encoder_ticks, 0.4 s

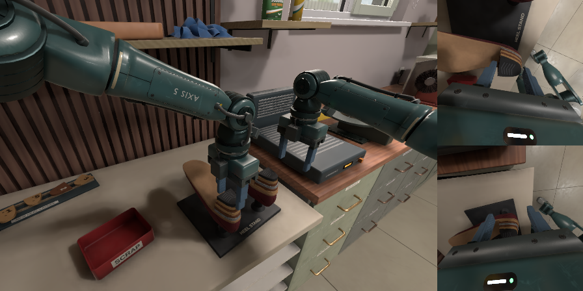R joints 95 30 -86 65 91 -98 -92, 581 -211 1004, 0 0 -100, -80 -61 0, 69. L joints 126 -2 -130 82 -42 64 7, 461 -27 985, 0 0 -100, -78 -62 0, 56. Torso joints 364. Base. Head 0 30. Camera 120 0 1317, 87 0 -50, 0 -100 0
3134,2390,1074,2789,3088,929,1001,69,3484,2022,573,2977,1566,2777,2129,56,364,0,0,2048,2049,2390

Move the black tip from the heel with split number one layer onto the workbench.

3134,2390,1074,2789,3088,929,1001,70,3483,2021,573,2977,1565,2775,2130,37,364,0,0,2048,2048,2390
